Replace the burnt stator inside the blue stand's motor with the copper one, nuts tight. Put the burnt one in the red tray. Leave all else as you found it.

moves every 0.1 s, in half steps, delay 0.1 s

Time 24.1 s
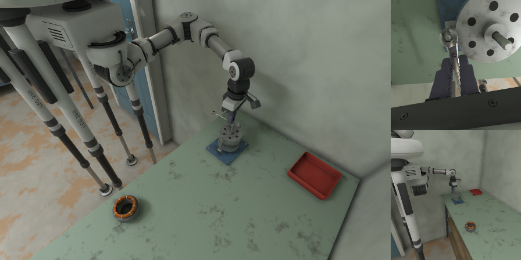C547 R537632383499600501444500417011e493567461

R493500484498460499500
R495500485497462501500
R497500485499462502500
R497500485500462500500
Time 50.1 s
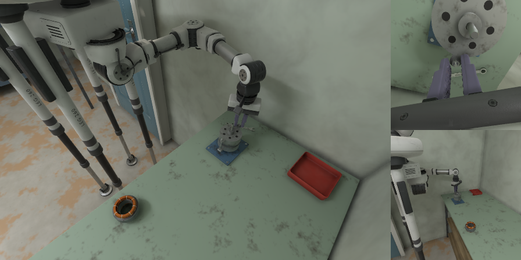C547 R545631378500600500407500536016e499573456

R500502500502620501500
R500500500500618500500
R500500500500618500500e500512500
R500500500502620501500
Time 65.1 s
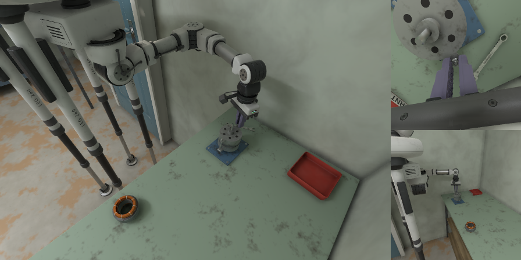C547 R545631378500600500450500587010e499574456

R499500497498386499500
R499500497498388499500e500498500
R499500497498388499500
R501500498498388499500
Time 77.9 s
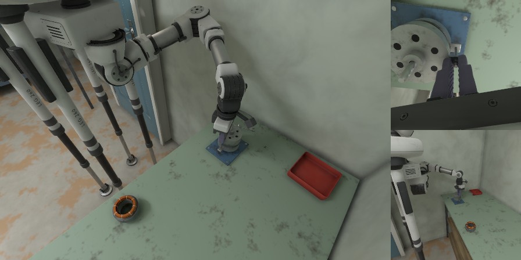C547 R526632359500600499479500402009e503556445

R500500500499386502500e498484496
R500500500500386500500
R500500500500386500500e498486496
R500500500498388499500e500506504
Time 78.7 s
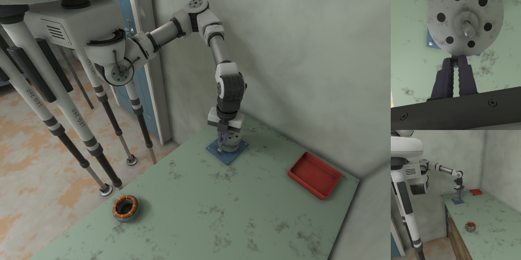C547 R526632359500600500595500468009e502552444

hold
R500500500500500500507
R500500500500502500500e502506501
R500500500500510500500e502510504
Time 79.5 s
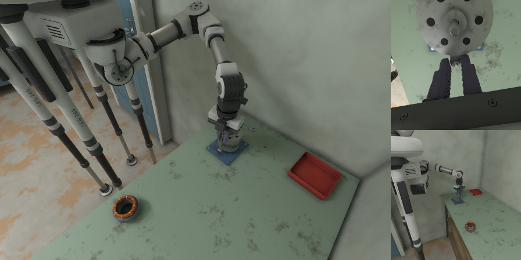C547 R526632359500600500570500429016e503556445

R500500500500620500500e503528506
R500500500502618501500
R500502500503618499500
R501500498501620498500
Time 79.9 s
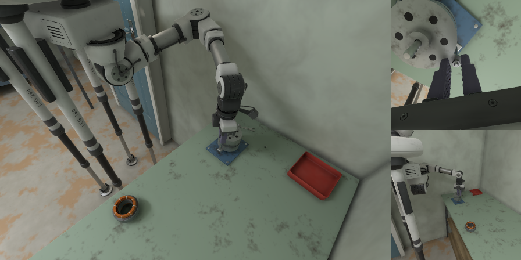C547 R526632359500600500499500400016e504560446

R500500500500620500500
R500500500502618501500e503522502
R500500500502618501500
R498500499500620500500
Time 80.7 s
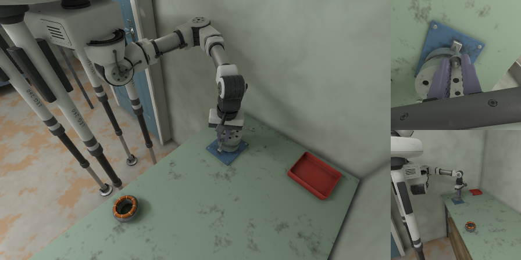C547 R526632359500600500403500523016e505567446

R499500502500620500500
R500502500502618501500
R500500500502618501500
R500500500500620500500
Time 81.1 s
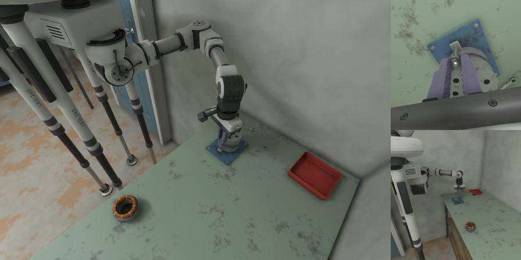C547 R526632359500600500458500591016e505571447

R500500500501620498500
R500500500501618498500e502516497
R500500500502618501500
R500500500502612501500
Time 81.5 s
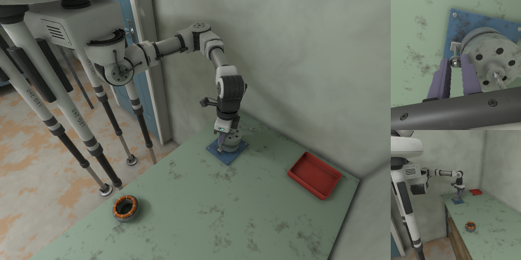C547 R526632359500600500545500590016e505573447

R500500500500570500500
R500500500500524500500
R500500500
hold
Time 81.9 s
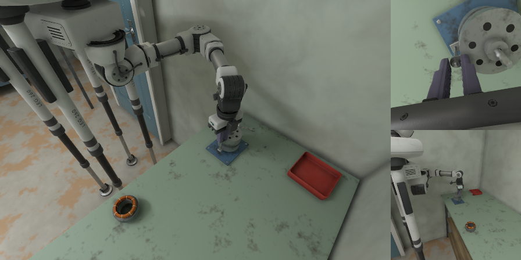C547 R526632359500600500584500554016e505575447

R500500500500500500492
hold
R500500500500490500500
R500500500500452500500
R500500500500412500500
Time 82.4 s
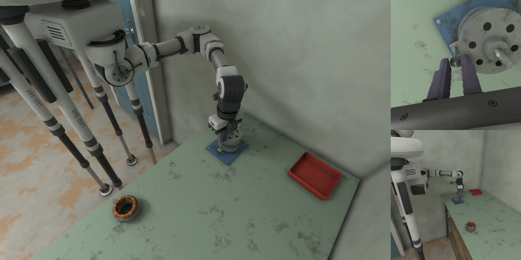C547 R526632359500600500582500557015e505574447

R500500500498394499500
R500500500498390499500
R500500500500390500497
R500500500500390500500
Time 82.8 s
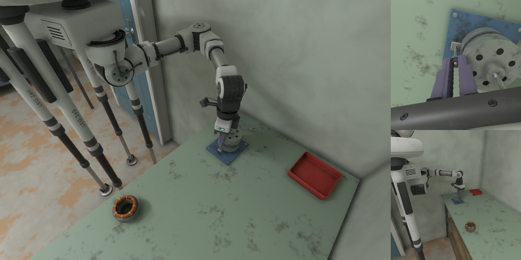C547 R526632359500600500523500597009e505572447

R500500500498390499500e499496502
R500500500497390501500
R500500500499390502500
R500500500500390500500
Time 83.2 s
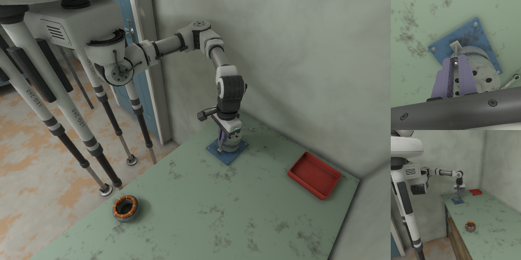C547 R526632359500600500436500577009e505570447

R500500500498390499500
R500500500498390499500
R500500500500390500500
R500500500499390502500
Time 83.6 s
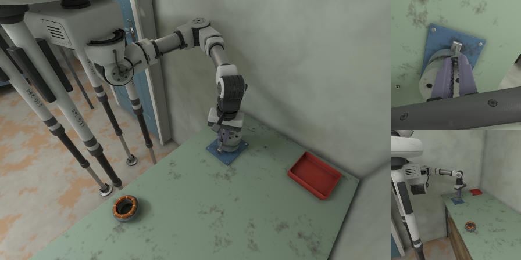C547 R526632359500600500401500515009e505567447

R500500500497390501500
R500500500498390499500
R500500500500390500500
R500500500500390500500
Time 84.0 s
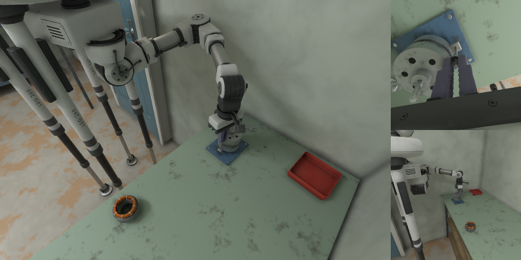C547 R526632359500600500423499437009e504564446

R500500500500390500500e498488499
R500500500498390499500
R500500500498390499500
R500500500500390500500
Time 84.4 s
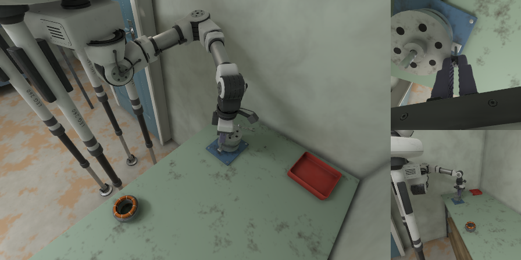C547 R526632359500600500495500400009e504561446

R500500500499390502500
R500500500498390499500
R502500501498390499500
R502500501500398500500
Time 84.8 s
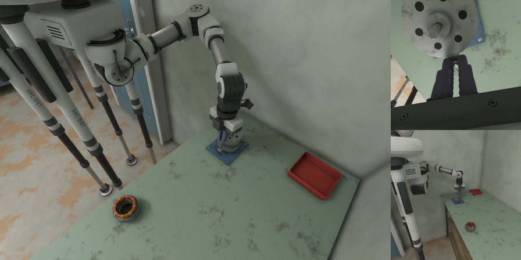C547 R526632359500600500570500429009e503556445

R502500501500436500500
hold
R500500500500496500500
hold
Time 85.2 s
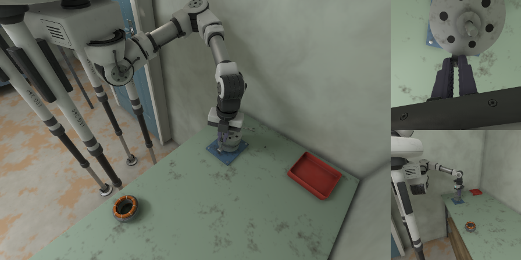C547 R526632359500600500595500470009e502552444

hold
R502500501500502500507
R502500501500512500500
R502500501500552500500
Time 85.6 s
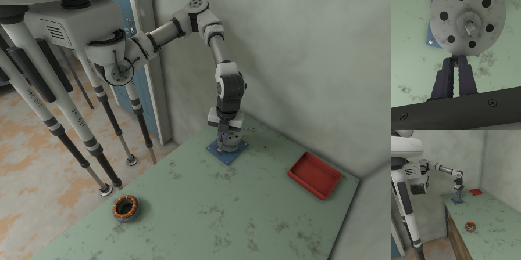C547 R526632359500600500596500470009e502552444

R500500500500594500500e504526509
R498500499500614500500
R500500500501620498500
R500500500503620499500
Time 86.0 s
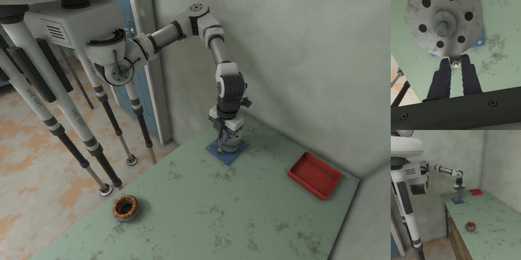C547 R526632359500600500563500422016e503556445

R500500500502618501500e505526503
R500500500500618500500
R500500500500620500500
R498500499503620499500
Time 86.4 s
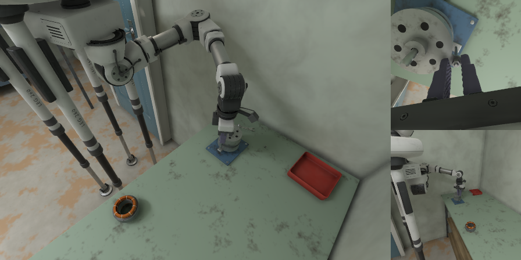C547 R526632359500600499478499402016e504562446

R498500499501618498500
R500502500500618500500e502524504
R502500501502620501500
R500500500502620501500
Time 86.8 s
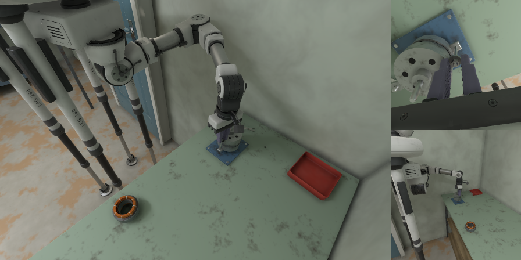C547 R526632359500600500406500467016e505566447

R498500499500618500500
R500500500500618500500
R500500500503620499500
R500500500503620499500e504518498
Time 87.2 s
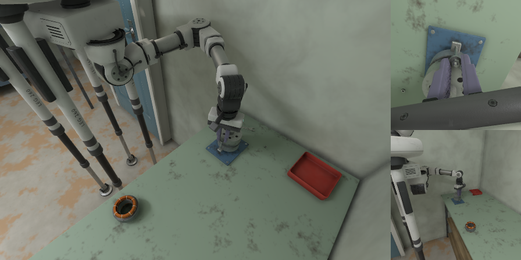C547 R526632359500600500410500544016e505568447

R500500500500620500500
R500500500500618500500
R500500500502618501500
R500502500502620501500
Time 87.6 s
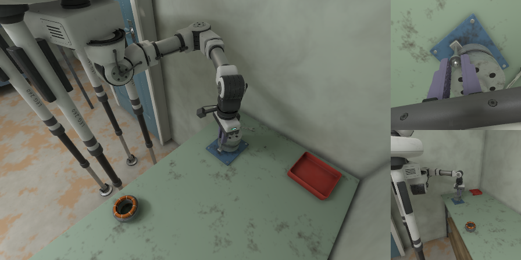C547 R526632359500600500478500598016e505572447

R500502500500620500500
R500500500501618498500
R500498500501610498500e501510498
R500500500500570500500
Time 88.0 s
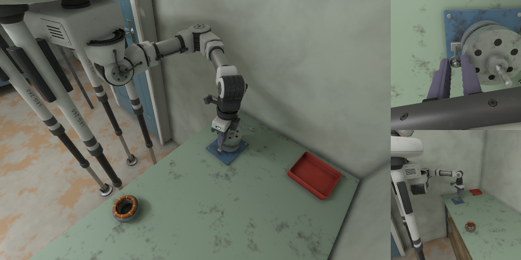C547 R526632359500600500563500578016e505573447

hold
R500500500500504500500
hold
hold
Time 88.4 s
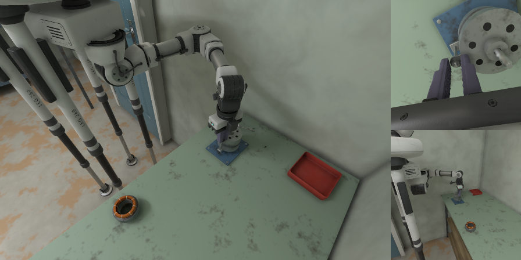C547 R526632359500600500584500555016e505575447

R500500500500498500492
R500500500500490500500
R500500500500452500500
R500500500500412500500
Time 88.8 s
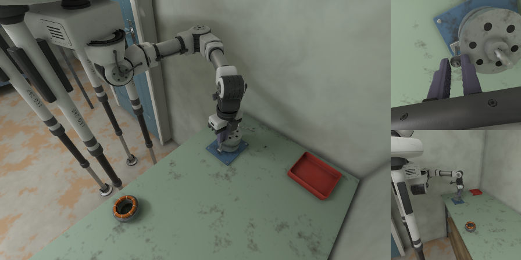C547 R526632359500600500582500557016e505575447

R500500500500394500500
R500500500500390500500
R500500500498390499500
R500500500497390501497
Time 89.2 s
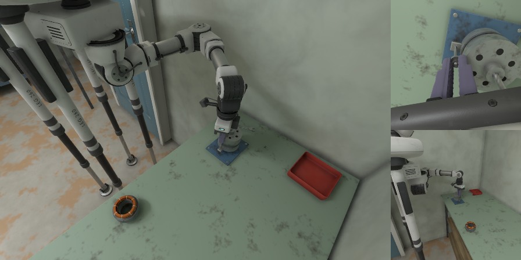C547 R526632359500600501512499599009e505572447

R500500500497390501500e499500502
R500500500500390500500
R500500500500390500500
R500500500498390499500
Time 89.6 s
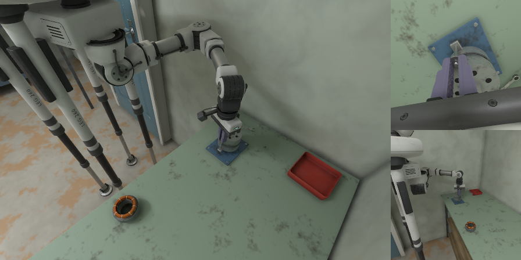C547 R526632359500600500443500582009e505571447

R500500500498390499500
R500498500497390501500
R500498500497390501500
R500498500500390500500
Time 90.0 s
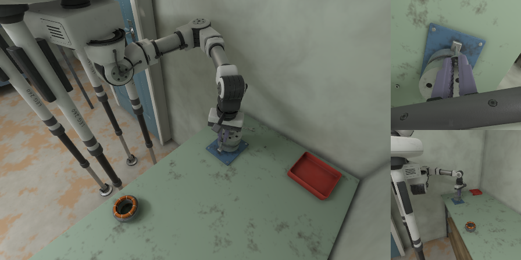C547 R526632359500600500401500514009e505568447

R500498500500390500500
R500498500498390499500
R500498500498392499500
R500498500498392499500
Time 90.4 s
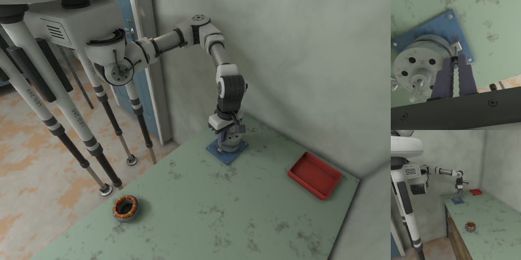C547 R526632359500600500423500436009e504565446

R500498500497390501500
R500498500497390501500
R500498500500390500500
R500498500500390500500
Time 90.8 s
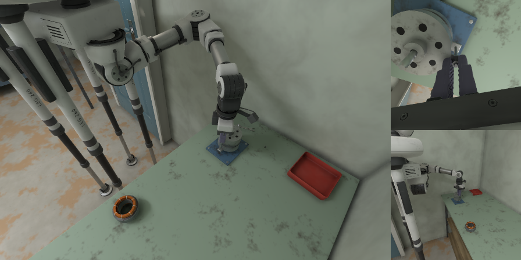C547 R526632359500600499495499400009e504561446

R500498500497390501500
R500498500497390501500
R500498500500390500500
R500498500500398500500
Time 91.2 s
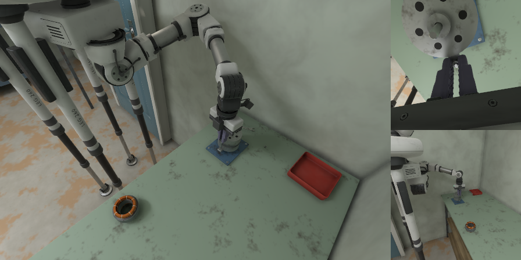C547 R526632359500600500570500429009e503556445

R502498501498436499500e497490498
hold
R500498500500496500500
hold
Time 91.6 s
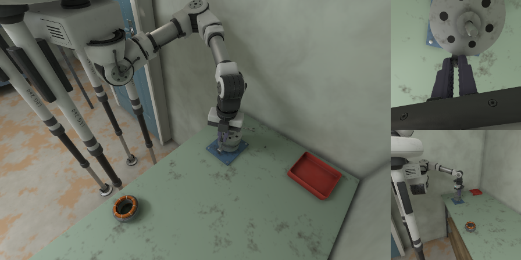C547 R526632359500600500595500470009e503553444

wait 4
R502496501
hold
hold
R500500500
hold
hold
hold
R500498500500502500507
